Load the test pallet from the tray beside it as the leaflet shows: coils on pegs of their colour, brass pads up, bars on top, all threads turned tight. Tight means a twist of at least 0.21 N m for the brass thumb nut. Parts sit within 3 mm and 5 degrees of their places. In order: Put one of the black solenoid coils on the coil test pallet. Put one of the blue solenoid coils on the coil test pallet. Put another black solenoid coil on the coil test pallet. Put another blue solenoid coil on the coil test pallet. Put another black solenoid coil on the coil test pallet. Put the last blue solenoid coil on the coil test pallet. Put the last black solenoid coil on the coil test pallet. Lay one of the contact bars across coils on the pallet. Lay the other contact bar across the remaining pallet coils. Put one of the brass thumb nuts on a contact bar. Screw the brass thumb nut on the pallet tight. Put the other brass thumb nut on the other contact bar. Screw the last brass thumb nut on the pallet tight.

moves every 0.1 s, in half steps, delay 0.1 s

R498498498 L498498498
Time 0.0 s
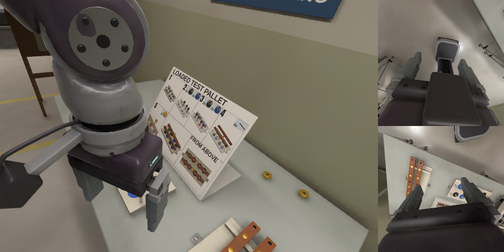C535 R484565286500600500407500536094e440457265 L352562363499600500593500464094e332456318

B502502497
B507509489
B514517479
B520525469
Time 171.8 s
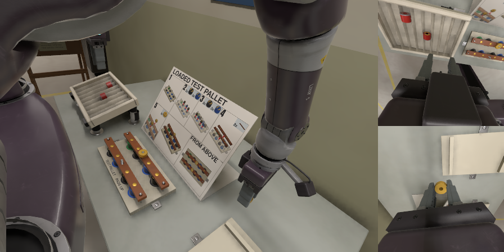C535 R549600318500600500429500430029e515486293 L423563422500600500560500420040e414460369

hold
hold
hold
hold
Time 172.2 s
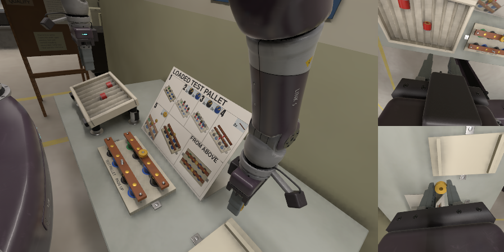C535 R542600312500600500429500430029e510486289 L416563416500600500560500420040e409460365

hold
hold
hold
hold
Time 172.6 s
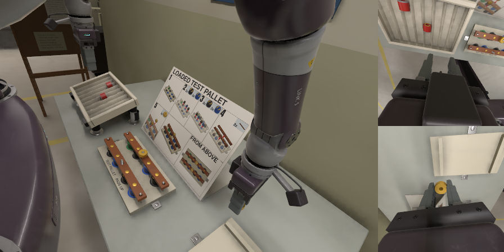C535 R542600313500600500429500430029e510486289 L416563417500600500560500420040e409460365

hold
R481500508500486500500
R457498517500470500500
R425498530500448500500
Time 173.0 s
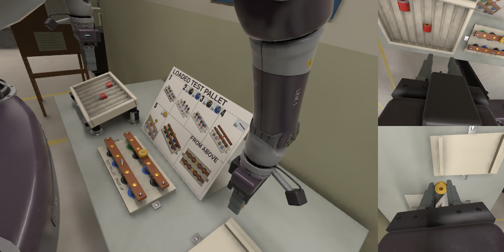C535 R541601314500600500432500427029e509485290 L417563417500600500560500420040e409460365

R401502544502430500500
R392502550502422502500
R389504552500418502500
R389504552500418502500
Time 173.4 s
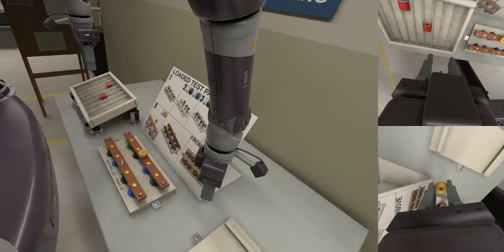C535 R524601322501600500466500406029e498483297 L416563417500600500560500420040e409460365

R388504551500418502500
R388502551501418504500
R390502550503418503500
R389502552502418502500
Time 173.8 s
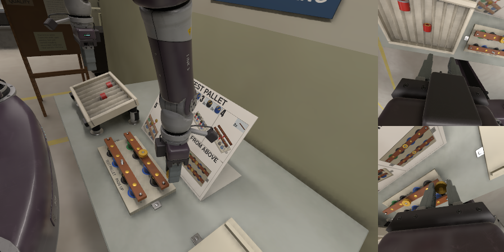C535 R500602334501600499527499404029e483483306 L416563417500600500560500420040e409460365

R389502552500418502500
R396504549501422504500
R405508545501430504500
R424512535502444502500
